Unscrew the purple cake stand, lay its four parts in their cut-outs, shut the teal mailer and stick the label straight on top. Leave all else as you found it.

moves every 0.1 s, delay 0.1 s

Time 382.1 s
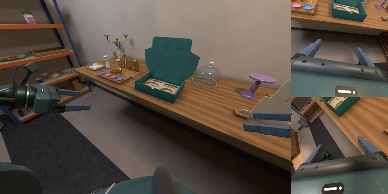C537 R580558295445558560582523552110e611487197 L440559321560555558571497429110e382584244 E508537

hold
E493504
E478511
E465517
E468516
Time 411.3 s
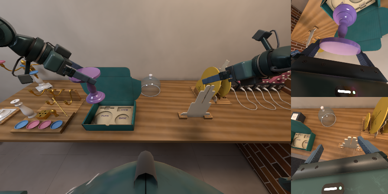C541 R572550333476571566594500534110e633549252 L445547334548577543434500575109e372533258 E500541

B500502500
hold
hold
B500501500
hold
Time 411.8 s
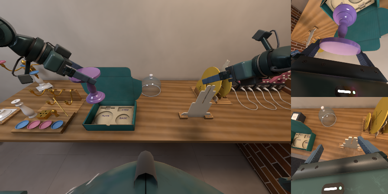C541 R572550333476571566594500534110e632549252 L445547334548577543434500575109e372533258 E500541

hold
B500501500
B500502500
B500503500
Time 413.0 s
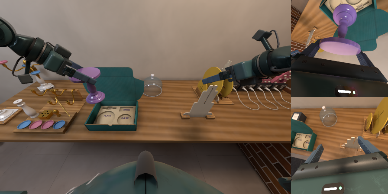C541 R572550333476571566594500534110e632549252 L445547334548577543434500575109e371533258 E500541

B500505500
B500505500
B500505500
B500505500
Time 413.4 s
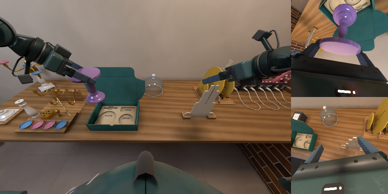C541 R572550333476571566594500534110e632549252 L445547334548577543434500575109e372533258 E500541

B500505500
B500505500
B500505500
B500506500
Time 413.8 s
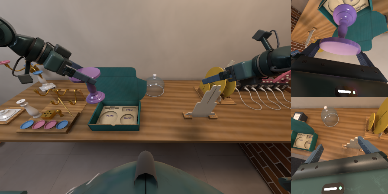C541 R572550333476571566594500534110e632549252 L445547334548577543434500575109e372533258 E500541

B500506500
B500505500
B500505500
B500505500
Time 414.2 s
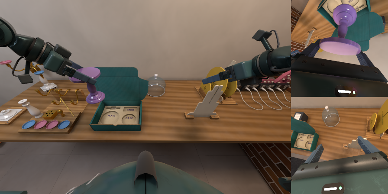C541 R572550333476571566594500534110e633549252 L445547334548577543434500575109e372533258 E500541

B500505500
B500505500
B500505500
B500505500
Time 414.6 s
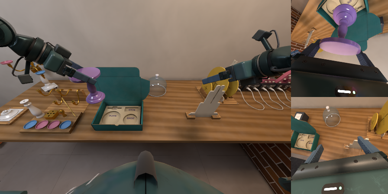C541 R572550333476571566594500534110e632549252 L445547334548577543434500575109e372533258 E500541

B500505500
B500504500
B500504500
B500504500
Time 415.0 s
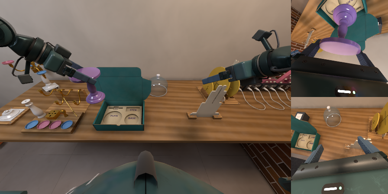C541 R572550333476571566594500534110e633549252 L445547334548577543434500575109e372533258 E500541

B500504500
B500504500
B500503500
B500502500
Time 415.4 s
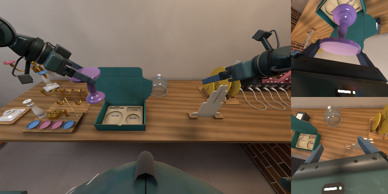C541 R572550333476571566594500534110e632549252 L445547334548577543434500575109e372533258 E500541

B500502500
B500503500
hold
B500501500
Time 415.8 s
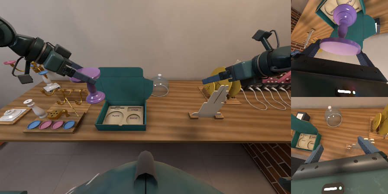C541 R572550333476571566594500534110e632549252 L445547334548577543434500575109e371533258 E500541

B500501500
hold
hold
B500502500
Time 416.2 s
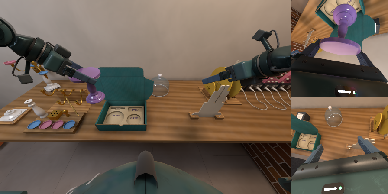C541 R572550333476571566594500534110e632549252 L445547334548577543434500575109e372533258 E500541

B500507500
B500514500
B500521500
B500527500
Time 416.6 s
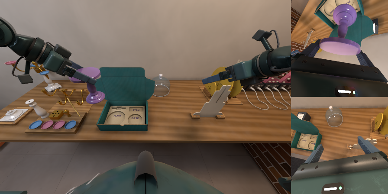C541 R572550333476571566594500534110e632549252 L444547333548577543434500575109e371533258 E500541

B500531500
B500532500
B500531500
B500529500
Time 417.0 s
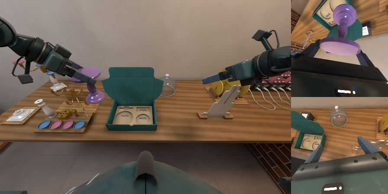C541 R572550333476571566594500534110e633549252 L445547334548577543434500575109e372533258 E500541

B500526500
B500520500
B500513500
B500506500
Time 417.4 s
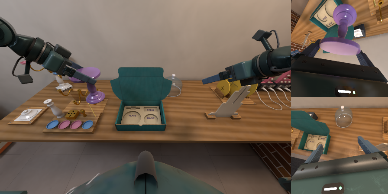C541 R572550333476571566594500534110e633549252 L445548334548576543434500575109e372533258 E500541

hold
hold
hold
hold
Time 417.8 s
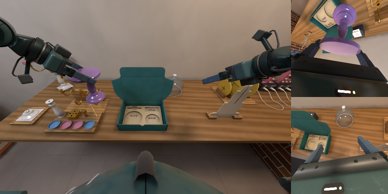C541 R572550333476571566594500534110e632549252 L445547334548577543434500575109e371533258 E500541

R496504501501496501460 L510504501500501500500
R491509501502492502460 L522508502500502500500
R487515502502488503460 L535514503500503500500
R483519503503485504466 L543518504500504500500
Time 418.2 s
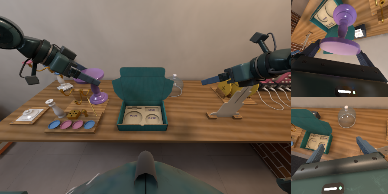C541 R570552333471569566592501540099e633549250 L449549334549577542435500576109e373533261 E500541

R480521503504484505500 L548520504500505499500
R480521502504483506500 L550520504500505499500e521500533
R481520502504482506500 L549520504500505500500
R480521502504482505500 L550519504500505500500
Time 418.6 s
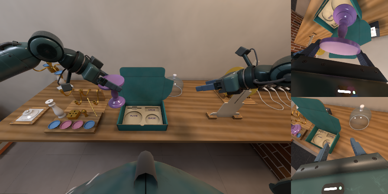C541 R561561334450563560579505561065e633551247 L470558336552576538441500580109e380534274 E500541

R480521502504483505500 L550520504500504500500
R480521501504482505500 L550520505500504499500
R481521500504482505500 L549520505500505499500
R481522500504482505500 L548521504500505500500
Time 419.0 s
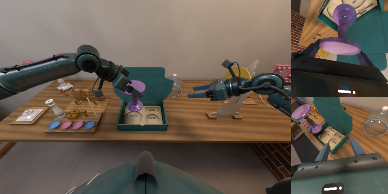C541 R553570335431555547559506580065e631560249 L492567338554576535446500584109e394537289 E500541

R481521501504483505500 L539523502500505500500e529507519
R481521501504483504500 L529525500500505499500
R481521500504482504500 L520526499501504500500
R481521500504482505500 L514527498500504500500
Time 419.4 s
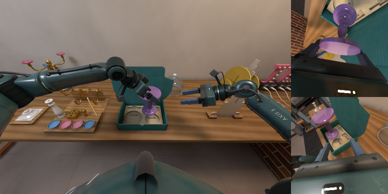C541 R544579335417547529535505593065e624572255 L510577339558576530453500588109e407540298 E500541

R481523500504482505500 L508526498500503500500
R481525500503484504500 L504523499
R483526500502489503500 L501520500
R485527500502493502500 L500517500
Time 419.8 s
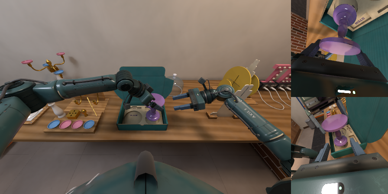C541 R536589335408539508509501600065e614582263 L514589338559576528457500590109e410546300 E500541

R487526500 L500509500
R489524500
R491521500
R492518500
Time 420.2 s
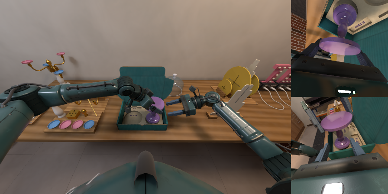C541 R530600335407537503503500600065e608587264 L515594338559576528457500590109e411549299 E500541

R495510500
hold
hold
hold
hold
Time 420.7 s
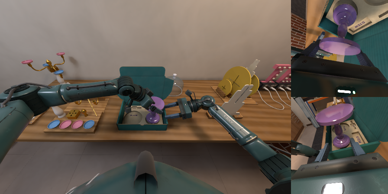C541 R527605335407537503503500600065e606589264 L515594338558576528457500590109e411549299 E500541

L499501499
L499503499
L499505499
L499505499
L499505499
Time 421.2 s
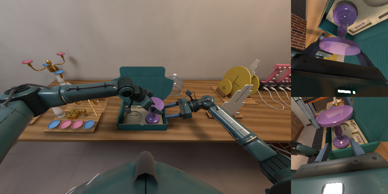C541 R528605335407537503503500600065e606589264 L514595338558576528457500590109e411550299 E500541

L499505499
L499505500
L499504500
L500503500
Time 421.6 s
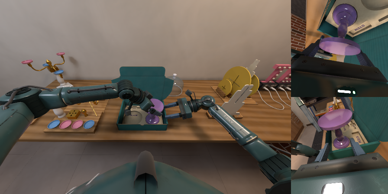C541 R528605335407537503503500600065e606589264 L514598338559576528457500590109e410551299 E500541

L500503500
hold
L500501499
L500502499
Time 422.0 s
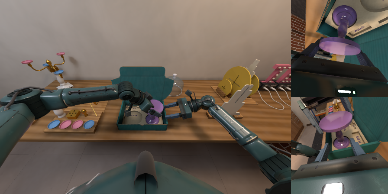C541 R528605335407537503503500600065e606589264 L514599338558576528457500590109e410552299 E500541

hold
L500499500
hold
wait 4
R490502500 L500499500500500500490
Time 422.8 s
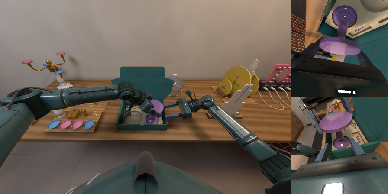C541 R528605335407537503503500600065e606589264 L514599338558576528457500590109e410552299 E500541

R480505500
R473508500
R473508501500500500481
R475508501
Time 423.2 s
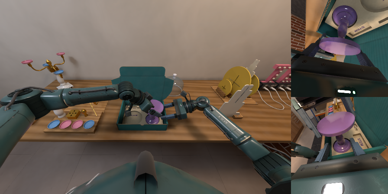C541 R520607335407537503503500600065e603591266 L514599338558576528457500590109e411552299 E500541

R479507501
R482507500
R485506501
R491504500
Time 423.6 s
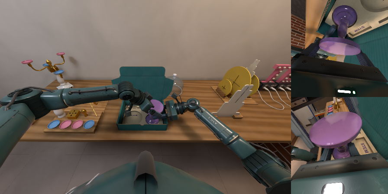C541 R510610336407537503503500600046e597593268 L514599338558576528457500590108e411552299 E500541

hold
hold
R501500500500500500460 L500500499500500500510
R500500500500500500460
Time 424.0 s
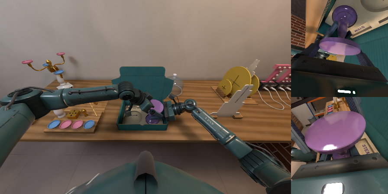C541 R508611336407537503503500600046e596594269 L514599338558576528457500590108e410552299 E500541

R500500500500500500460
R500500500500500500465
hold
hold
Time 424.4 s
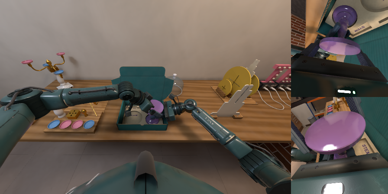C541 R508612336407537503503500600032e596594269 L514599338558576528457500590110e410552299 E500541

L499500500
L494499497
L489498495
L488493494
L490488495
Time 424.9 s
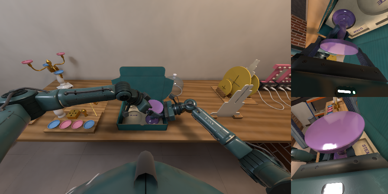C541 R508612336407537503503500600032e596594269 L511598336558576528457500590110e408552298 E500541

L493481497
L496478498499500501460
L502483501498499504460
L508490505497498506460
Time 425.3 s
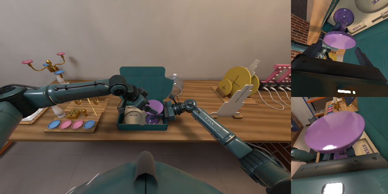C541 R508612336407537503503500600032e596594269 L508590335557577527457500590100e405548296 E500541

L512494507497498506460
L512496506497498506460
L512497506497498506460
L512497507497498506460
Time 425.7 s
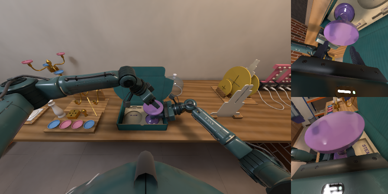C541 R508612336407537503503500600032e596594269 L513588338549584525454500589064e413544301 E500541

L512497506496497506460
L512497506497497506460
L511498506497498506460
L509498506498498505500
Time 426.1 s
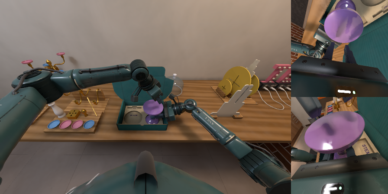C541 R508612336407537503503500600032e596594269 L518586340540589522451500587028e423540305 E500541

L506498503499499503500
hold
hold
hold
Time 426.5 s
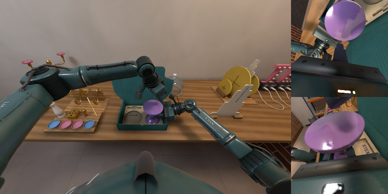C541 R508612336407537503503500600032e596594269 L520586342536591521450500586000e429538306 E500541

L499505500
L499510500e499501500
L499513500
L500512500
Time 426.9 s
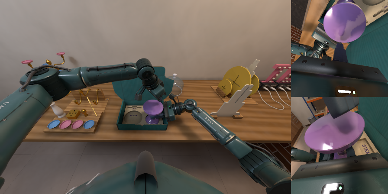C541 R508611336407537503503500600032e596594269 L520588342536591522450500586000e429539306 E500541

L500511500
L500510500
L500507500
hold
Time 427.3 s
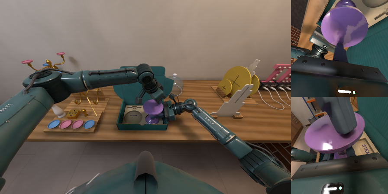C541 R508611336407537503503500600032e596594269 L520593342536591521450500586000e429541306 E500541

L500500500
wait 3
L500501500
L500502500
L500503500
hold
L499502501
L493502507
L485502512
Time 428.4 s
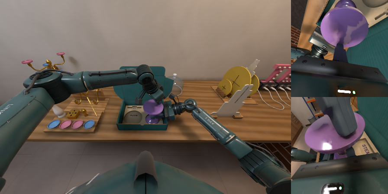C541 R508611336407537503503500600032e596594269 L520593342537591522450500586000e428541306 E500541

L479502510
L478502504
L478502497
L480502490
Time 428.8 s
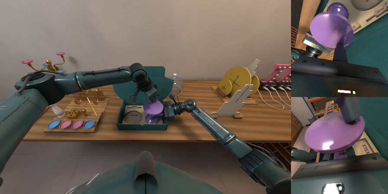C541 R508611336407537503503500600032e596594269 L512593345537590522450500586000e423542305 E500541

L484502484
L490503480
L497502479
L503502478
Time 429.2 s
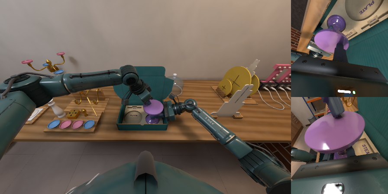C541 R508611336407537503503500600032e596594269 L506593339537590522450499586000e415542302 E500541

L509503480
L515502484
L519502489
L521503495
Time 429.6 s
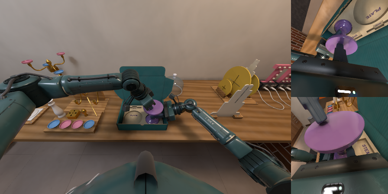C541 R508611336407537503503500600032e596594269 L509593331537590522450499586000e416542303 E500541

L521502503499500500500
L520502509
L516502515
L511502518
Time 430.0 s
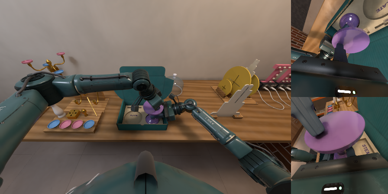C541 R508611336407537503503500600032e596594269 L518593332536591521450500586000e424543305 E500541

L504502521
L498502522
L491502519
L486502516
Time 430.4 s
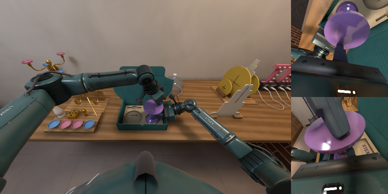C541 R508611336407537503503500600032e596594269 L520593341536591521450500586000e428543306 E500541

L481502511
L478502505
L478502497
L480502490
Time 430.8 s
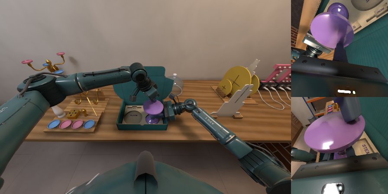C541 R508611336407537503503500600032e596594269 L512593345537591521450500586000e423544305 E500541

L485502485
L490502481
L496502478
L503502478
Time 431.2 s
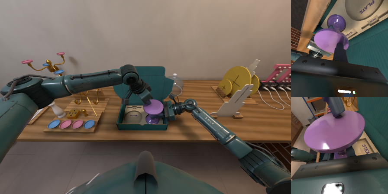C541 R508611336407537503503500600032e596594269 L506593340537590522449500586000e415544302 E500541

L510502480
L515502484
L519502490
L522502496
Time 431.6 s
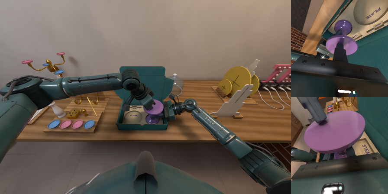C541 R508611336407537503503500600032e596594269 L509593331537591521449500586000e416544302 E500541

L522502503
L520502509
L516502515
L511502519
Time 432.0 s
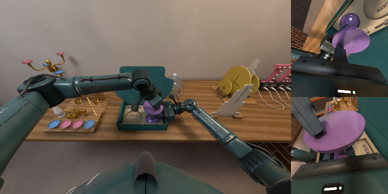C541 R508611336407537503503500600032e596594269 L518593332536591521450500586000e424545305 E500541

L504502521
L498502522
L491502520
L487502516
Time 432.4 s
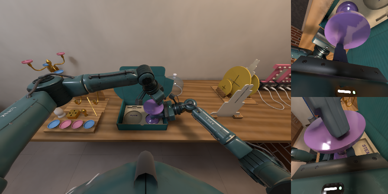C541 R508611336407537503503500600032e596594269 L520593341536591521450500586000e428545306 E500541

L490502510
hold
hold
hold
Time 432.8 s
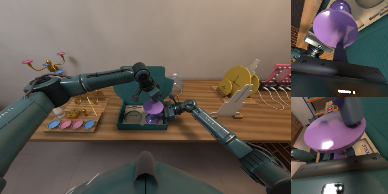C541 R508611336407537503503500600032e596594269 L516593345537591521450500586000e426545306 E500541

L495502501
L485502502
L478502500
L478502494
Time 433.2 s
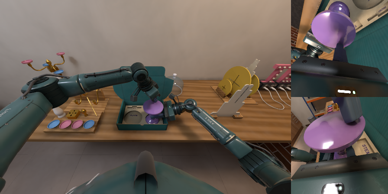C541 R508611336407537503503500600032e596594269 L513593345537591521450500586000e424545305 E500541

L482502488
L487502483
L493502479500500501500
L500502478
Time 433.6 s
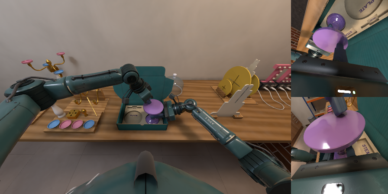C541 R508611336407537503503500600032e596594269 L506593341537590521450500586000e415546302 E500541

L507503479
L512503482
L517503486
L521503492
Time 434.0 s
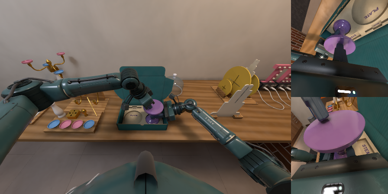C541 R508611336407537503503500600032e596594269 L508593332536591522449499586000e415546302 E500541

L522503499
L521502506
L518502512
L514502517
